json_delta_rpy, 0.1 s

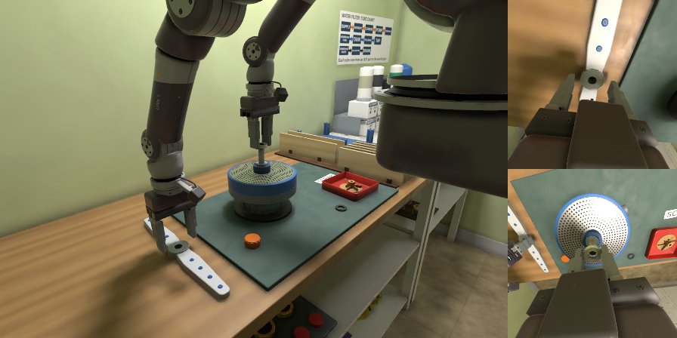R 511 5 1068, 1 0 -100, 0 -100 0, 33. L 509 276 902, 0 0 -100, -1 -100 0, 64. Base. Camera -6 497 1266, 69 -62 -36, -68 -74 -3

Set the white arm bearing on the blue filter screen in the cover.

{"right": {"position": {"x": 0.0, "y": 0.0, "z": -2.8}, "grip": 0.24}}
